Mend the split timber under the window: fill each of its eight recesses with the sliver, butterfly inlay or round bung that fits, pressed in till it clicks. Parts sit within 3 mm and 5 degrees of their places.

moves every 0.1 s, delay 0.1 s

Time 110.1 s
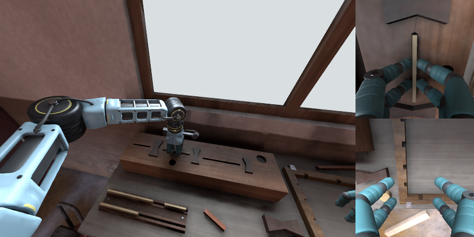C539 R626606281499600500598501480060t519462631i519538631m481538631r481462631e625558204 L498619345501600501478501402007t519511630i519488631m481488630r481511631e429550313 E512539

L498485453t500512500i500488500m500488500r500513500
L498491438m500495500
L498496431e489493496
L498503430e493494497
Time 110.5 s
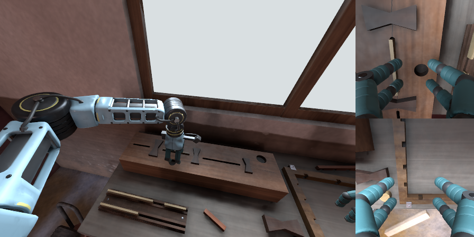C539 R626606281499600500598501480060t519462631i519538631m481538631r481462631e625558205 L498614332501600501478502402038t519527630i519473631m481473631r481527631e425547312 E512539

L498511430498500501500
L498523436
L498531443
L498532456
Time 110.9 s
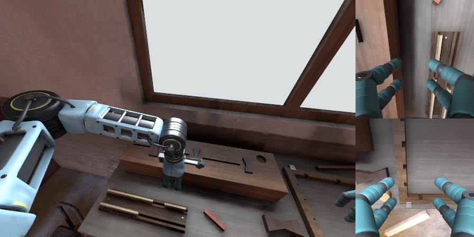C539 R626606281499600500598501480060t519462631i519538631m481538631r481462631e625558205 L498617309500600501478501402038t519527630i519473631m481473631r481527631e423546312 E512539

L498526469
L499515482
hold
L499502497
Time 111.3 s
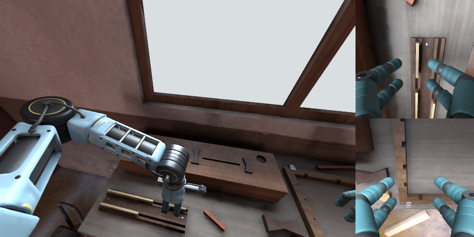C539 R626606281499600500598501480060t519462631i519538631m481538631r481462631e625558205 L498626297500600500478500402038t519527630i519473631m481473631r481527631e426550313 E512539

hold
hold
L499508500500499500500t500496500i500505500m500504500r500495500
L500516500
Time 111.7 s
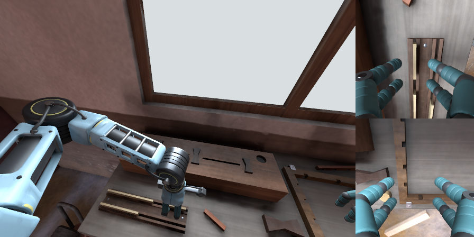C539 R626606281499600500598501480060t519462631i519538631m481538631r481462631e625558205 L498627296500600500478500402038t519527630i519473631m481473631r481527631e426551313 E512539

L500522499i500505500m500504500
L499523499t500496500i500505500m500504500r500496500
L499519499i500505500m500504500r500496500
L499513500t500496500i500505500m500504500r500496500
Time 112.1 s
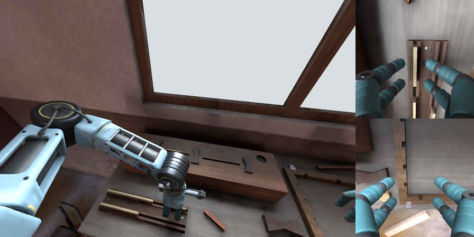C539 R626606281499600500598501480060t519462631i519538631m481538631r481462631e625558205 L498633296500600500479500402028t519523630i519478631m481477631r481523631e428554313 E512539

Lt500496500i500505500m500504500r500496500
Li500505500m500504500r500496500
L499500499t500497500i500505500m500504500r500496500
Lt500497500i500505500m500504500r500496500
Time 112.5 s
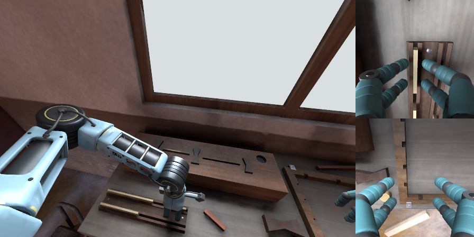C539 R626606281499600500598501480060t519462631i519538631m481538631r481462631e625558205 L498636296500600500479500402018t519518630i519484631m481482631r481518631e428556314 E512539

Lt500497500i500505500m500504500r500496500
Lt500497500i500505500m500504500r500496500
Lt500497500i500505500m500504500r500496500
Lt500497500i500505500m500504500r500496500
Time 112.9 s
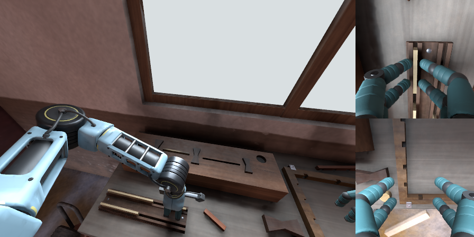C539 R626606281499600500598501480060t519462631i519538631m481538631r481462631e625558205 L498636296500600500479500402009t519515630i519490631m481486631r481513631e428556314 E512539

Lt500499500i500505500m500504500r500496500
L499498499i500502499m500501500r500498499
L499491499t500496499i500508496m500506498r500492497
L498481500t500492497i500514493m500511495r500486494
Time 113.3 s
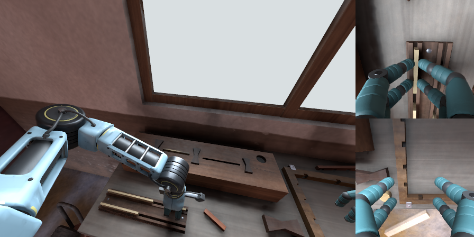C539 R626606281499600500598501480060t519462631i519538631m481538631r481462631e625558205 L498636296500600500479500402004t519513631i519492632m481490631r481511631e428556314 E512539

L494468506t500491496i500516491m500513493r500485492e488480497
L489460513i500515492r500487493
L481457524m500512494
L474460532i500514493
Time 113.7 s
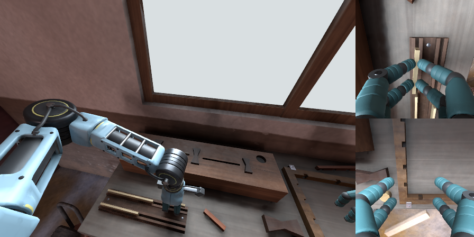C539 R626607281499600500598501480060t519462631i519538631m481538631r481462631e625558205 L497627298500600500479500402001t519511630i519494630m481492630r481509630e425551313 E512539

L469463540r500487494
L467467544500499500500
L465474546
L464482548
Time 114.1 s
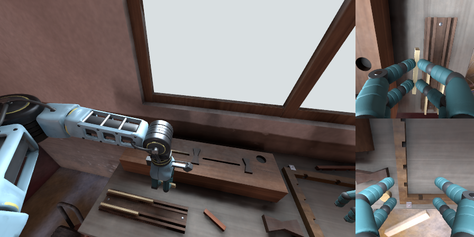C539 R626607281499600500598501480060t519462631i519538631m481538631r481462631e625558205 L488614311500600500479500402001t519511630i519494630m481492629r481509630e412545307 E512539

L462491550
L461498551
L460502551
L461504551
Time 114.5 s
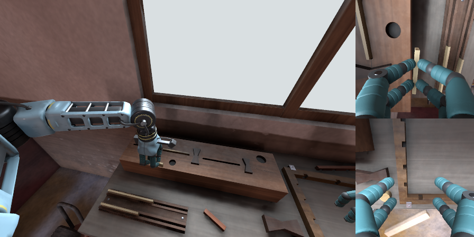C539 R626607281499600500598501480060t519462631i519538631m481538631r481462631e625558205 L476610328501600499480500402001t519511630i519494630m481492629r481509630e404546302 E512539

L462504549e496502497
L465504545e499501499
L471503537
L479502527
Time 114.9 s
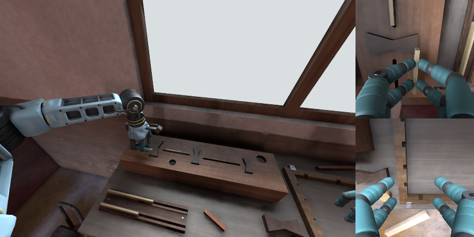C539 R626607281499600500598501480060t519462631i519538631m481538631r481462631e626558205 L463611345501600499480499402001t519511630i519494630m481492629r481509630e401547300 E512539

L487502515
L494501506
hold
hold
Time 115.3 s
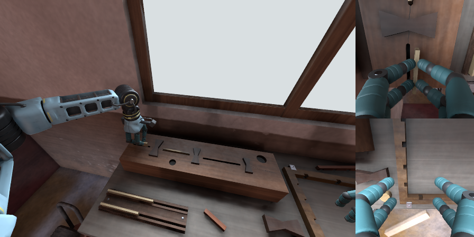C539 R626606281500600500598501480060t519462631i519538631m481538631r481462631e626558205 L458611352500600500480500402001t519511630i519494630m481492629r481509630e402547300 E512539

hold
L500504505501497501500
L501509510501495501500
L501512510501495501500
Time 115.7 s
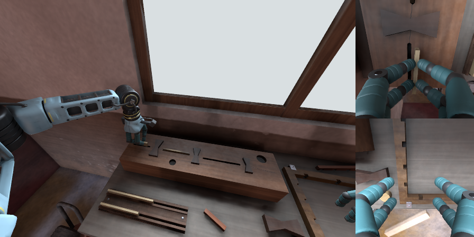C539 R626606281500600500598501480060t519462631i519538631m481538631r481462631e626558205 L458612353500600500481500402001t519511630i519494630m481492629r481509630e402547301 E512539

L501513507501497500500
L500512502
L499511500
L499507499
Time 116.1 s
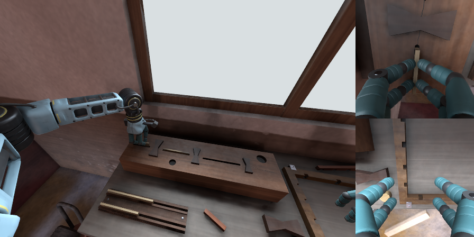C539 R626606281499600500598501480060t519462631i519538631m481538631r481462631e625558204 L458616355499600501485501401001t519511630i519494630m481492629r481509630e404548302 E512539

hold
L500501499
hold
hold
L499501499t500485493i500523486m500521488r500478488
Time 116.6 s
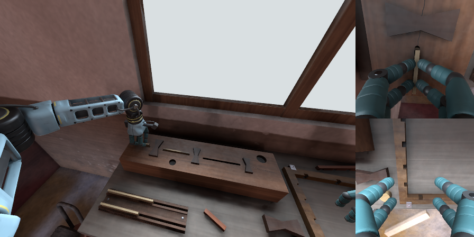C539 R626606281499600500598501480060t519462631i519538631m481538631r481462631e626558205 L458618355499600501485501401001t519511630i519494630m481492629r481509630e404549302 E512539

L499503499t500477486i500534473m500532477r500466476
L499505500t500476485i500536471m500534475r500465474
L499507500
L499508500
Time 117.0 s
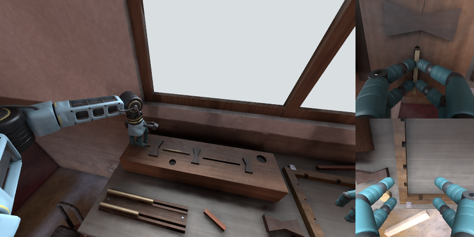C539 R626606281499600500598501480060t519462631i519538631m481538631r481462631e626558205 L458619356499600501485501401000t519510629i519494630m481492629r481508630e404550302 E512539

L500509499
L500511499
L499514499
L499514500
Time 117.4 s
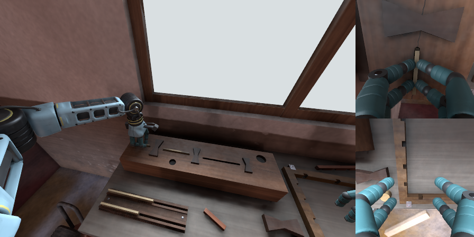C539 R626606282499600500598501480060t519462631i519538631m481538631r481462631e626558205 L458620356499600502485501401000t519510629i519494630m481492629r481508629e404550303 E512539

hold
L499509499
L499504499
L499500499
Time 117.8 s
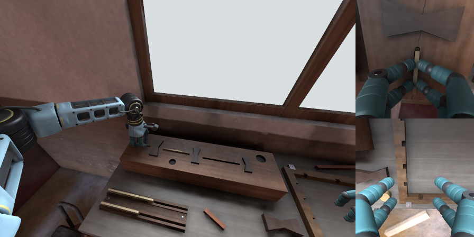C538 R626606282499600500598501480060t519462631i519538631m481538631r481462631e626558206 L458620357499600502485502401000t519510628i519495630m481492629r481508629e404551304 E512539

L500497499
L500496499
hold
Lt500477487m500534474r500465473
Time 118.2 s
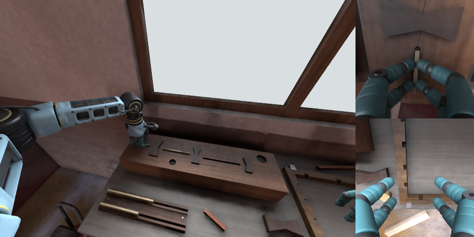C539 R627606281500600500598500480060t519462631i519538631m481538631r481462631e626558205 L458620355499600501485501401000t519510628i519495630m481492629r481508629e404550302 E512539

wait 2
R508503496500504500500 L500498499t500488494i500521488m500519489r500480489
R518507492500508500500 L500499499t500500499i500499500m500499500r500499500
R532513488500514500500 Lt500502500i500498500m500498500r500502500
R543518484500518500500 L500498499t500504500i500496500m500496500r500504500
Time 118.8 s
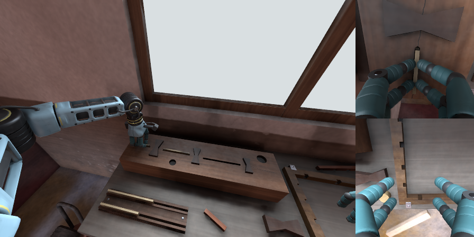C539 R629607280500600500597500476060t519462631i519538631m481538631r481462631e626558204 L458620355499600501485501401001t519511629i519494630m481492629r481509630e404550302 E512539

R551521482500521499500e497506493 L499492498t500511501i500485500m500488500r500512500
R554522480500523499500 L496485496t500522502i500473500m500477501r500523500
R555522479500523499500 L489479486t500517502i500478500m500480501r500520501
R556522479500524499500 L481477475i500487500m500487501r500513500
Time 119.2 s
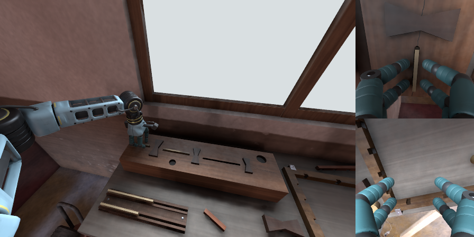C539 R645614275499600500589501455060t519462631i519538631m481538631r481462631e624560201 L458618355499600501485501401026t519523630i519480631m481480630r481520631e403549302 E512539

R556522479500524499500 L473479463499500500500r500505500
R556522479500524498500 L468482458
R554522480500523498500 L467485456
R551520482500521498500 L469487459
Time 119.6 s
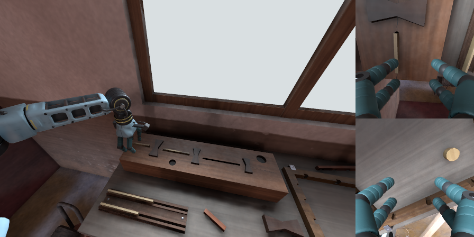C539 R664622268498600500573501431060t519462631i519538631m481538631r481462631e625559203 L450610345499600502485501401049t519532631i519468631m481468631r481532631e394548293 E512539

R542516485500517498500 L475490467
R531512489500513498500 L482493476498500500500
R518507493 L489496486
hold
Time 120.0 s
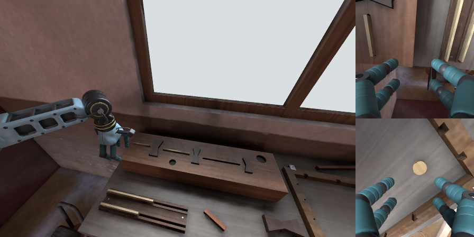C539 R679628263499600500556500417060t519462631i519538631m481538631r481462631e627557210 L442606334500600501485501401049t519533631i519468631m481468631r481532631e385550282 E512539

R501500499500501499500
hold
L499500499
R499500500t500505500i500495500m500495501r500505500
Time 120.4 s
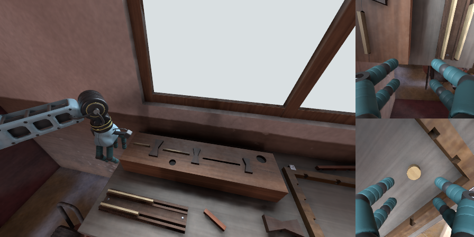C539 R682629262500600500554500416060t519462631i519538631m481538631r481462631e627557211 L440606332500600500485500401049t519533631i519468631m481468631r481532631e384551280 E512539

R499507500
R499515500t500505500i500495500m500495501r500505500
R500521500t500505500i500495500m500495500r500505500
R500522501t500505500i500495500m500495500r500505500
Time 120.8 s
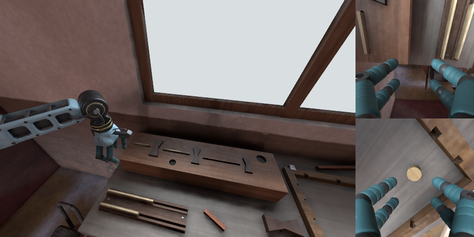C539 R682632262500600500554500416052t519466631i519534631m481534631r481466631e627557212 L440606332500600500485500401049t519533631i519468631m481468631r481532631e384551280 E512539

R499518500t500505500i500495500m500495500r500505500
R499513499t500505500i500495500m500495500r500505500
Rt500506500i500495500m500494500r500506500
R499502499t500506500i500495500m500494500r500506500
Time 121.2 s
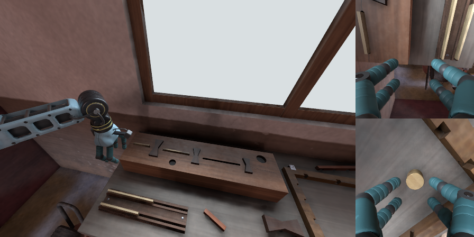C539 R682638263500600500554500416040t519472631i519529631m481528631r481471631e627557215 L440606332500600500485500401049t519533631i519468631m481468631r481532631e384551280 E512539

Rt500506500i500495500m500494500r500506500
Rt500506500i500495500m500494500r500506500
Rt500506500i500495500m500494500r500506500
Rt500506500i500495500m500494500r500506500
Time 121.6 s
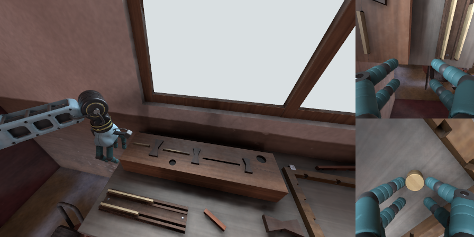C539 R682639263500600500554500416027t519479631i519523631m481522631r481478631e627557215 L440606332500600500485500401049t519533631i519468631m481468631r481532631e384551280 E512539

Rt500500499i500499500m500494500r500506500
Rm500494500r500506500
Ri500500499m500494499r500506499
R499497499m500494500r500506500
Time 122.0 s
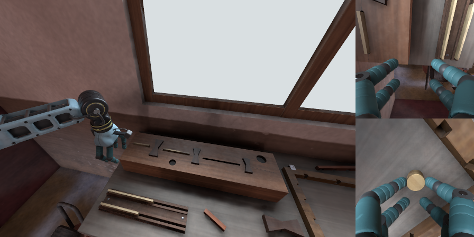C539 R682639263500600500554500416026t519481631i519523632m481515631r481485631e627557215 L440606332500600500485500401049t519533631i519468631m481468631r481532631e384551280 E512539

R499489499m500495500r500506500
R498478500t500499500m500495500r500505500
R492465503m500495500r500505500
R482458507t500501500i500497500m500497499r500503499
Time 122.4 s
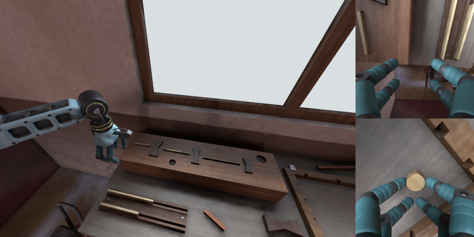C539 R682636262500600500554500416027t519480631i519523631m481509631r481491631e627557214 L440606332500600500485500401049t519533631i519468631m481468631r481532631e384551280 E512539

R466462514t500506499i500490498m500492496r500508496
R451472520t500511497i500484495m500486493r500514493
R441480525500500501500t500503500i500497500m500498500r500503500
R437484526t500502502i500499502
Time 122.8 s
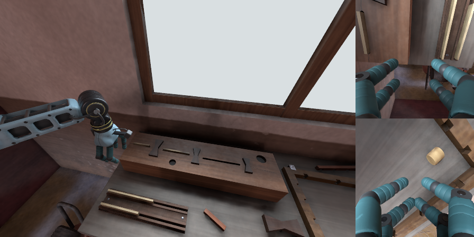C539 R672624267501600500554500416014t519485630i519515629m481506630r481494630e626558206 L440606332500600500485500401049t519533631i519468631m481468631r481532631e384551281 E512539

R436485526t500501502i500501503
R436485527t500503501i500498502
R436485526t500505500i500496500
R436485527t500505500i500495500
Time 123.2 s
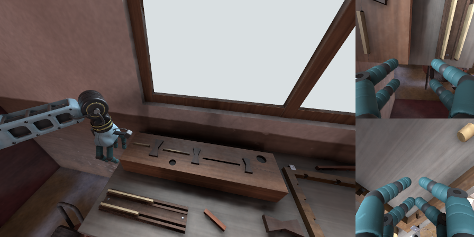C539 R651619276501600500554500416009t519488631i519513631m481507632r481493632e625557204 L440606332500600500485500401049t519533631i519468631m481468631r481532631e384551280 E512539

R436486527t500506500i500494500
R436486527t500505500i500495500
R435486527t500502500
R435486526t500505498i500493497m500490496r500509496
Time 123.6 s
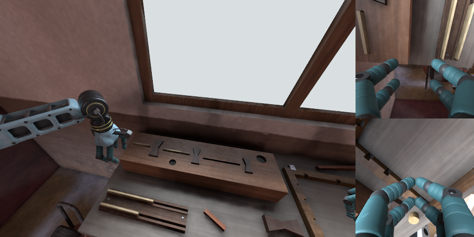C539 R630614286501600500554500416000t519494632i519508632m481507632r481493632e627556209 L440606332500600500485500401049t519533631i519468631m481468631r481532631e384551280 E512539

R435488526m500491497
R435491526t500504498i500495497m500492497r500507497e501488543 Le501500500
R435494527m500493497r500507497e498485548
R435497527t500503498 Le501496500
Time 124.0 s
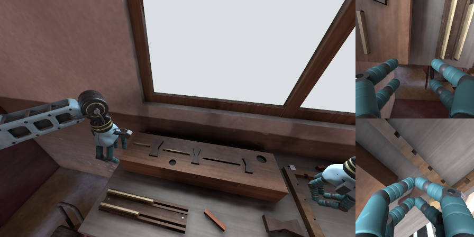C539 R609610295501600500554500416000t519495631i519507631m481506632r481494632e628553221 L440606332500600500485500401049t519533631i519468631m481468631r481532631e384551280 E512539

R435499527i500495498m500494497
R434500527t500502499r500506497
R434501527
R435501527
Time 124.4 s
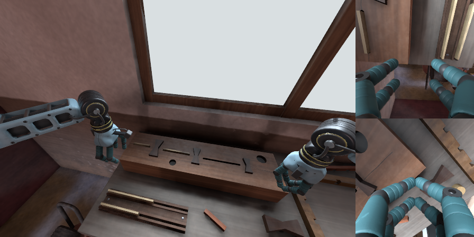C539 R587609305501600500554499416000t519495631i519508631m481506632r481494632e625548239 L440606332500600500485500401049t519533631i519468631m481468631r481532631e384550280 E512539

R435501526e471490557
R435500527m500495497
R435500526r500505497
R435501526i500496498
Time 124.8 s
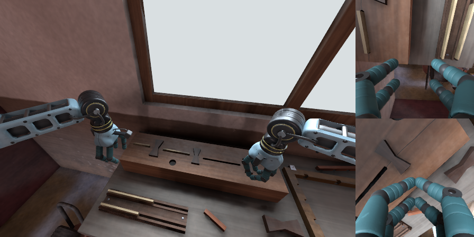C539 R565609314501600500554499416000t519495631i519507631m481506631r481494631e617545258 L440606332500600500485500401049t519533631i519468631m481468631r481532631e384550280 E512539

R437501526
R440501524t500502499
R451501519r500505498
R463501514
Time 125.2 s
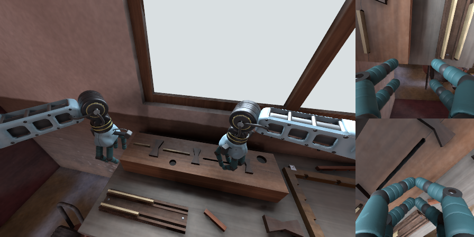C539 R544609323501600499554499416000t519495631i519508631m481506631r481494631e602544275 L441606332500600500485500401049t519533631i519468631m481468631r481532631e384550280 E512539

R479500507m500496498
hold
hold
Rr500504498
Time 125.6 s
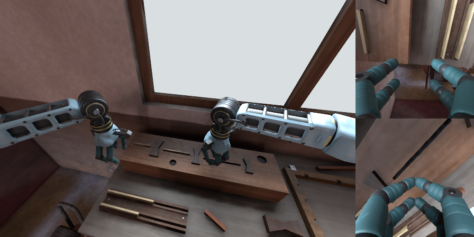C539 R534609327500600500554500416000t519495631i519507631m481506631r481494631e594545280 L441606331500600500485500401049t519533631i519468631m481468631r481532631e385550280 E512539

hold
R500500499 E498501
Rt500502499 E481509
E451524
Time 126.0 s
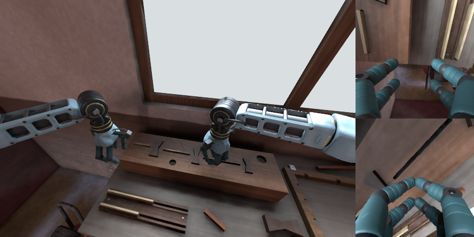C539 R534609327500600500554500416000t519495631i519507631m481506631r481493631e594545280 L440606331500600500485500401049t519533631i519468631m481468631r481532631e384550279 E512539

E418540
Rm500496498 E397550
E396551
Ri500497498 E416541
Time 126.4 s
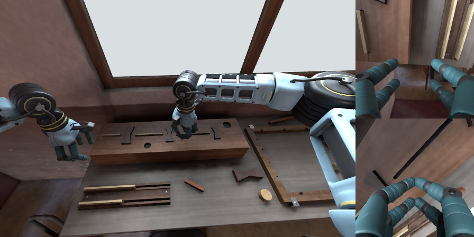C548 R501606335500600500578500437000t519494631i519507631m481506631r481493631e573542309 L411603309500600500517500402049t519533631i519468631m481468631r481532631e374547242 E493548

hold
hold
hold
hold
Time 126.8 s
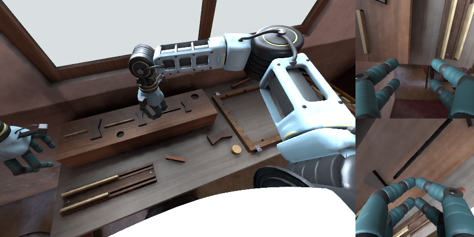C554 R478604334500600500590500457000t519495631i519508630m481506631r481494631e554540325 L396601288500600500539500408049t519533631i519468631m481468631r481532631e375545215 E480554

Rm500497498
hold
Rr500503498
B500497500
B500488500
B500473500
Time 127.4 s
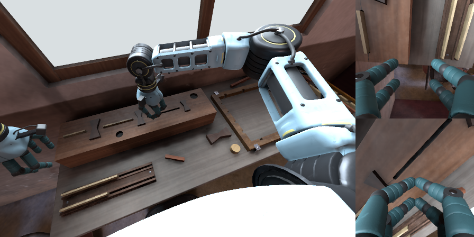C554 R477604334500600500590500457000t519495631i519508630m481507630r481494630e553540326 L396601288500600500540500408049t519533631i519468631m481468631r481532631e376545214 E480554

B500458500
Ri500496499 B500447499
B500442499
B500442500
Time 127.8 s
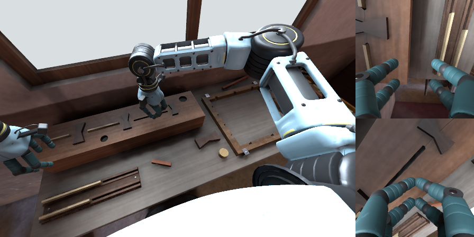C554 R478604334500600500590500457000t519495631i519508630m481507630r481493630e551540325 L397601288500600500540500408049t519533631i519468631m481468631r481532631e373544214 E480554

B500448500
B499459500
B499474500
B500489500
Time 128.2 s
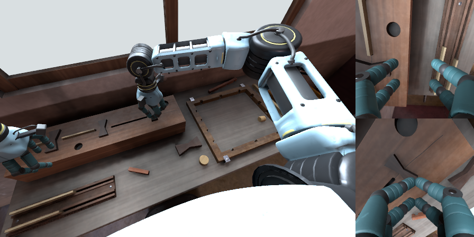C554 R477604333499600500590500457000t519495631i519508631m481507630r481493630e550540325 L395601287499600499540500408049t519533631i519468631m481468631r481532631e373545213 E480554

hold
hold
hold
hold
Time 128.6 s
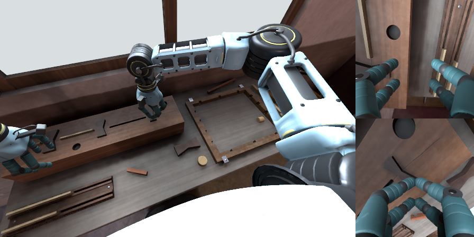C554 R477604334500600500590500457000t519495631i519508631m481507630r481493630e554540326 L396602288500600500540500408049t519533631i519468631m481468631r481532631e376545214 E480554

hold
hold
hold
R502500499t500501499
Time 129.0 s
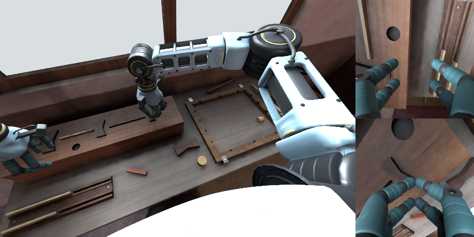C554 R477604334500600500590500457000t519495631i519508631m481507630r481493630e553540326 L396601288500600500540500408049t519533631i519468631m481468631r481532631e375545214 E480554

R511500500500502500500t500498500i500500499m500500499r500500499
R523501502500504500500t500487501i500511501m500512502r500487502
R539503504500507501500t500477501i500522501m500524502r500476502
R552504506500510501500t500477500i500523501m500525501r500475501
